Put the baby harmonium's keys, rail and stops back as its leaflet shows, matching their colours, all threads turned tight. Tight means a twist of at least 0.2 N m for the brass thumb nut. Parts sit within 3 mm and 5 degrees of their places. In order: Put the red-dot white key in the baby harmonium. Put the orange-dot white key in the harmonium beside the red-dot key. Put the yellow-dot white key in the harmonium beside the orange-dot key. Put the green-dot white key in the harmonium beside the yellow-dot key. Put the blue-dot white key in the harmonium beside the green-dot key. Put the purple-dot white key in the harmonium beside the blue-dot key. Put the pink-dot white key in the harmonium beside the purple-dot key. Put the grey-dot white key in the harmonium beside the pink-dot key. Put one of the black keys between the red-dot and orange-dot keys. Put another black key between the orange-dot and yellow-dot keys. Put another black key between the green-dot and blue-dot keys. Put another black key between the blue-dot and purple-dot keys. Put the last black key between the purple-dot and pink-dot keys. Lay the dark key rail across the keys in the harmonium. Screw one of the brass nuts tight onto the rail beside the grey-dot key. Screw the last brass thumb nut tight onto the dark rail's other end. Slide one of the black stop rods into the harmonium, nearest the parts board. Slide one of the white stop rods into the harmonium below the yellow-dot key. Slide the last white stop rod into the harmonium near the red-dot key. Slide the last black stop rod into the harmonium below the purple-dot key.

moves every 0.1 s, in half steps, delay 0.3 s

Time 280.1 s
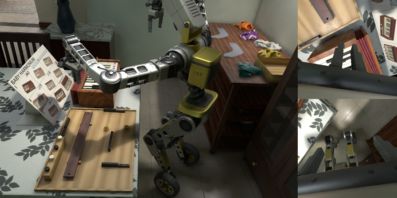C537 R518626610500600500557500582110e585582635 L415661490500600501420499559017e466625445

L473566401498448501500
L476578416500456500500
L481592432500468500500
L485592456498480501500
L495578479
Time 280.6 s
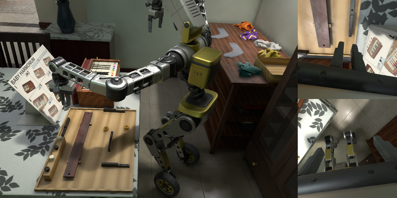C537 R518626609500600500557500582110e585582635 L407679459500600501400500509017e474628434

L499550496
L500522500500500500500
hold
hold
hold
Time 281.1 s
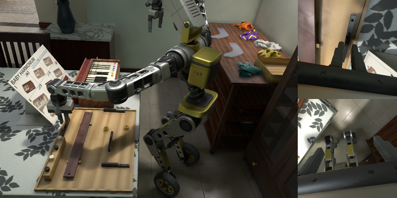C537 R518626609500600500557500582110e585582635 L405696452500600500400500500017e474631434

L500512500
L501524502500498500500
L501524502
L500516500e498496501
hold
L500500500500500500483
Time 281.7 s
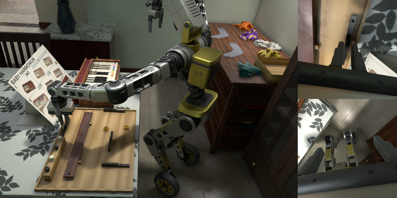C537 R518626609500600500557500582110e585582635 L405699453500600500400500499017e474632435

hold
hold
hold
L500496500
L501468502
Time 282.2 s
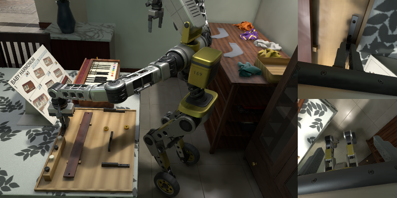C537 R518626609500600500557500582110e585582635 L405701453500600500400500499009e473631435

L503434508500502500500
L508410531500512500500
L514402557500522500500
L519408578500534500500
L525418593500546500500
L528430603499552498500
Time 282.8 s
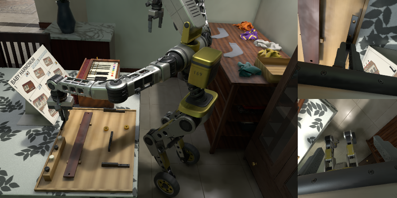C537 R518626609500600500557500582110e585582635 L406688456500600500400500503009e475629434

L529438608499552498500
L529446612502554499500
L529452615502554499500e466484555
L530460616500554500500e466480559
L533466620500554500500
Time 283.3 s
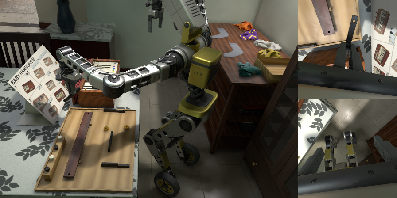C537 R518626610500600500557500582110e585582635 L413665485500600499412500548009e468626443

L533472620500552500500
L531478621502552499500
L532488623502554499500e476476586
L532498623500554500500e483478586
L533516620500550500500e487492591
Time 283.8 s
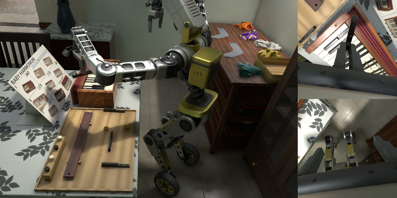C537 R518626609500600500557500582110e585582635 L421655518500600499448500585009e458622462

L531534614500544500500
L522552588503532500500
L515564558503520500500
L508568531
L504562512500502500500
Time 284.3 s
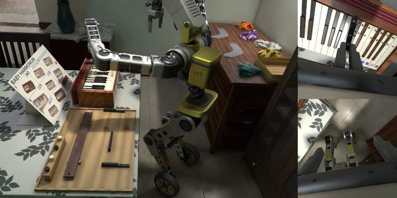C537 R518626609500600500557500582110e585582635 L429658548500600499489501599009e455619483

L502538503500502500500
hold
hold
hold
L500502500
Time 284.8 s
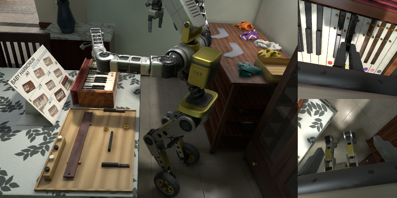C537 R518626609500600500557500582110e585582635 L431673556500600500499500600009e454626489

L500506500497498500500
L500508500
L500508500
L499512498
L500516500
L500516500
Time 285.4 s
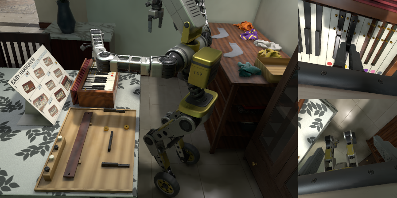C537 R518626610500600500557500582110e585582635 L431674556500600499499501600009e454626489

L500516500
L500518500
L500516500
L500508500
L500502500
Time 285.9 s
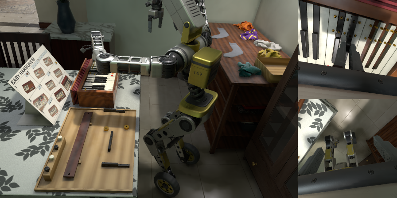C537 R518626610500600500557500582110e585582635 L431678556500600499498501600009e454628489

hold
hold
L500500500500500500510
L500500500500500500504
hold
hold
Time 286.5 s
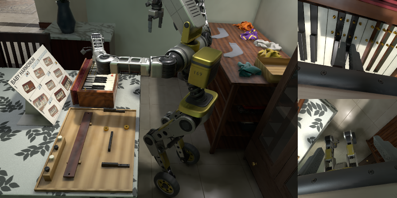C537 R518626609500600500557500582110e585582635 L431681556500600499498501600011e454629489

L500482500
L502450499
L504422485
L509410461
L515416432500500500504
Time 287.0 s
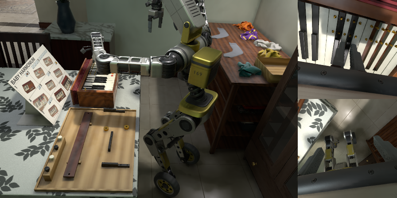C537 R518626609500600500557500582110e585582635 L431678556500600499498501600013e454629489

L521432406
L523450389e515480395
L526464380e527476387
L528476378
L528486376
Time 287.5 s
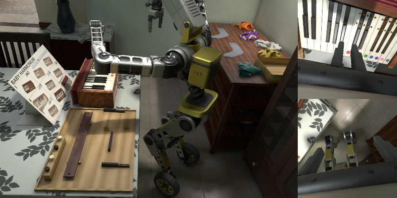C537 R518626610500600500557500582110e585582635 L435656539499600499499501600017e455620476

L527494374
L527498374
L528504376
L530508374500502497500
L528512376
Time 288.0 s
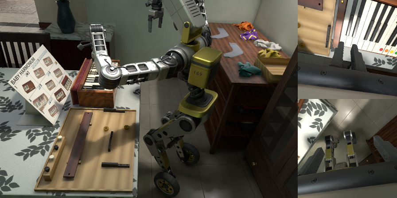C537 R518626609500600500557500582110e585582635 L443651505499600499499501600017e466620445

L527516374
L527520377
Re501500502 L528524378e615502444
Re501500502 L528526378e625474454
L528528378e627452467
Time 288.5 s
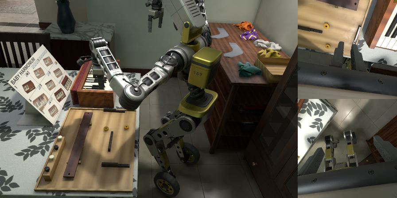C537 R518626609500600500557500582110e585582635 L452654471500600500499500600017e490627421

L526532380e616448483
L525534381e596472492
L524542384
L524548386
L525556388
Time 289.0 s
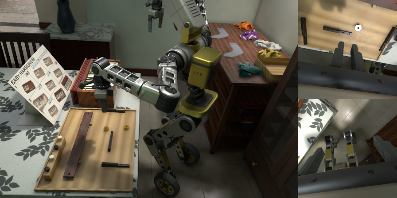C537 R518626610500600500557500582110e585582635 L460662437501600500499500600017e523620411

L524564394501502502500
L521574406e520526500
L517586421498500501500e509534499
L512584445
L504572475
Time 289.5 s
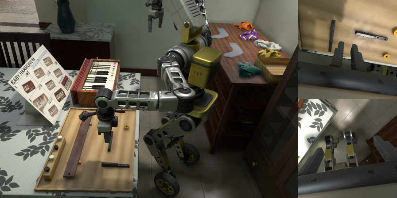C537 R518626610500600500557500582110e585582635 L467678407500600501500499600017e538620411

L498550494
L498522501
hold
hold
hold
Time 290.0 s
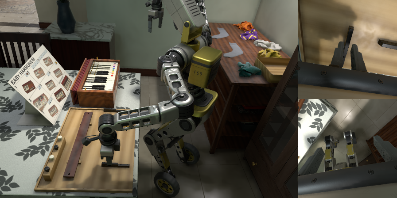C537 R518626609500600500557500582110e585582635 L469696396500600500500500600017e539627411

L497512500
L497522500
L497522500
L500516500
hold
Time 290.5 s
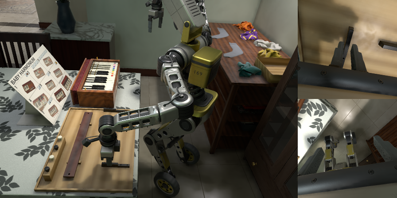C537 R518626610500600500557500582110e585582635 L469698397500600500500500600017e538627411

hold
hold
L500500500500502500483
hold
hold
hold
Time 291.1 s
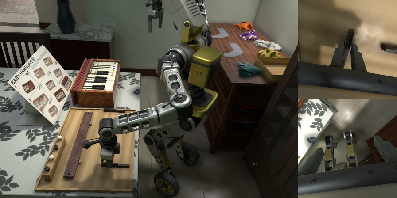C537 R518626609500600500557500582110e585582635 L469701397500600500500500600017e538628411

L501484502e502500499
L500458503e507492500
Re500498500 L497434517500504500500e508482501
Re500496500 L494424539500512500500e506476501
L488426565500526500500e498476501
L484430591500542497500e487482499
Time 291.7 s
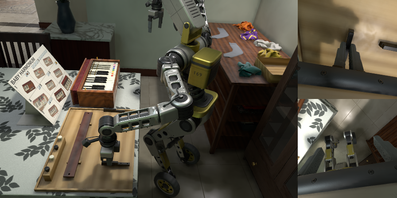C537 R518626610500600500557500582110e585582635 L469696397500600500501500600009e538627411

L482438605500556497500e479486498
L481446610500562500500e469490498
L479452614502566499500e458500496
L479456617502566499500
L479462617502566499500
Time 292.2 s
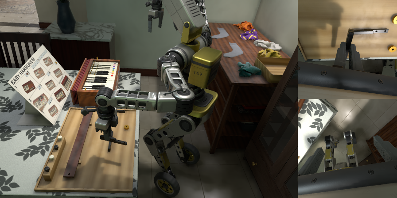C537 R518626609500600500557500582110e585582635 L465677416500600499532501595009e537622411

L480466619502566499500
L478468620502566499500
L478470620500566500500e392514524
L479474621501566502500e387516538
L479476621503566500500
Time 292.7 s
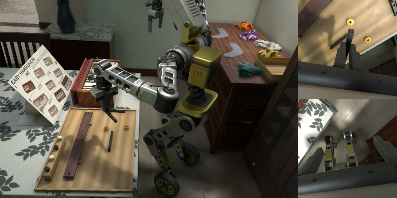C537 R518626609500600500557500582110e585582635 L459665449500600499582500557009e519621411

L479478621502566499500
L477480621500566500500
L478484622500566500500
Re500498500 L479486624500566500500e408506601
L479488624501566502500e422498606
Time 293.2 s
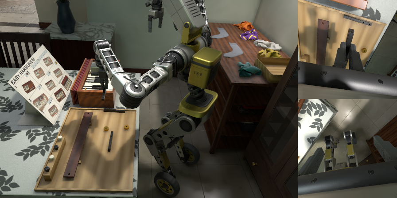C537 R518626609500600500557500582110e585582635 L453657482500600500600500496009e487625423

Re500498500 L479492624503566500500e438482605
L479498624502566499500e452464604
L478498622501566502500e464458603
L478504622501566502500e473464606
L478512622501566502500e481478610
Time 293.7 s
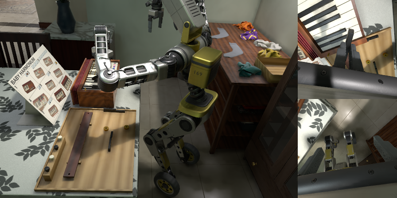C537 R518626609500600500557500582110e585582635 L447654516501600500578499437009e462625451

L478522620501564502500
L479534617501558502500
L481548600503544500500
L484558573503528500500
L489560545501514502500
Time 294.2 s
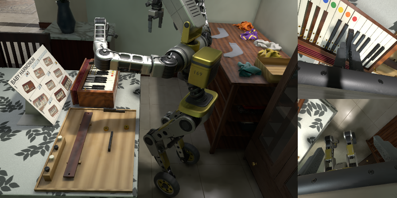C537 R518626610500600500557500582110e585582635 L440656550500600499525499403009e455618482

L494558519
L496544505
L497520500502500499500
hold
hold
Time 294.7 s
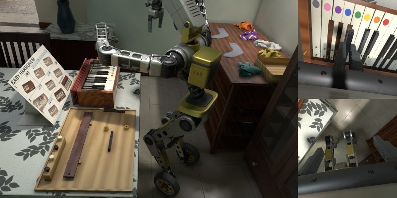C537 R518626610500600500557500582110e585582635 L437670568500600499501499400009e456623499

hold
L502504499
L502510499
L500510500
L500508500
L500512500
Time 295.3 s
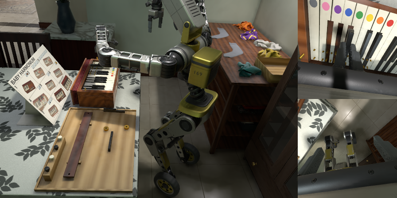C537 R518626609500600500557500582110e585582635 L437673568500600500501500400009e456625499

L500516500
L500516500
L500516500
L500518500
L500516500
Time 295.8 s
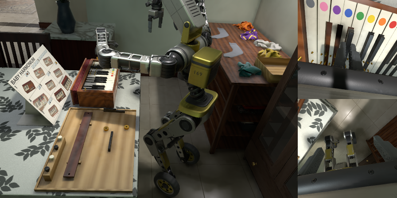C537 R518626609500600500557500582110e585582635 L437677568500600500501500400009e456626499

L500510500
hold
hold
L500502500500500500510
L500502500500500500504
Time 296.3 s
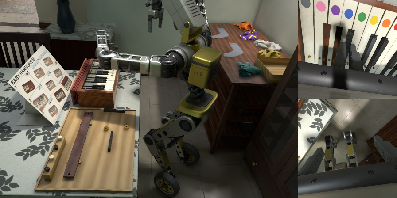C537 R518626609500600500557500582110e585582635 L437680568500600500501500400009e456628498

hold
hold
L500484500
L500456497
L502438489500498500500
L506436474500496500500
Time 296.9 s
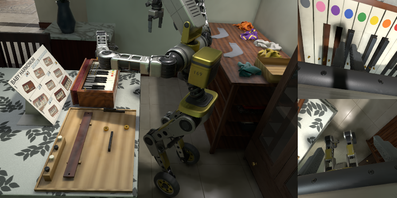C537 R518626609500600500557500582110e585582635 L437681568500600500501500400013e456628498

L510440449500490500504
L516446419500480500500
L519456397500472500500
L522468388499464498500
L523478385499460498500
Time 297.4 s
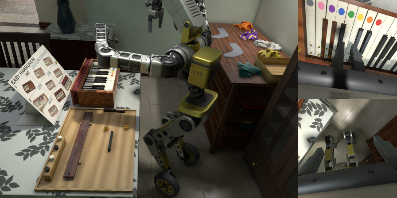C537 R518626610500600500557500582110e585582635 L439664559500600500507500400017e455621487

L523486382499460498500
L522494380499460498500
L522498380499458498500
L523504382499458498500
L523508382500460500500
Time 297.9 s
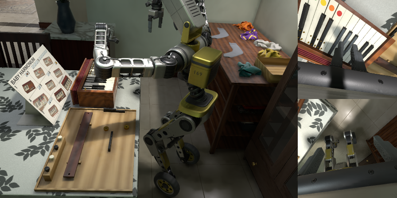C537 R518626610500600500557500582110e585582635 L445657531500600501537501407017e458621463

L523510379499460498500
L522514380499460498500
L521520383499460498500
L523522385499460498500e600518427
Re499502498 L523526385497460500500e607522440
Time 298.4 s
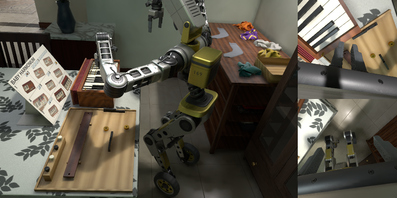C537 R518626609500600500557500582110e585582635 L452659495500600501572501431017e480625428

L521530386498460501500
L522536388500460500500e614498459
L523542389499460498500e609494473
Re500500500 L520548394499462498500e597500484
L518558398500462500500e584504493
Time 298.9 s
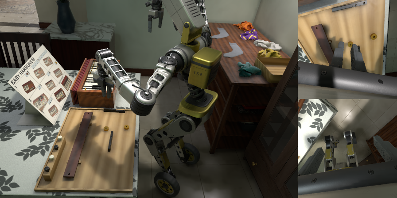C537 R518626609500600500557500582110e585582635 L458665466499600500592501460017e505629414

L516570409498468501500e570506498
L514582428498478501500e550508501
L509582451500488500500e530506500
L504572475500494500500e508510501
L501548492
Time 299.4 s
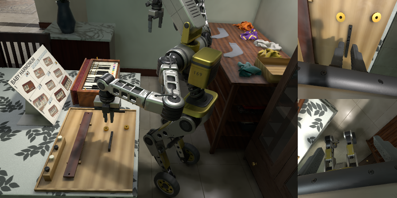C537 R518626609500600500557500582110e585582635 L464683436500600500600500497017e533629410

L500520500
hold
hold
hold
L500512500
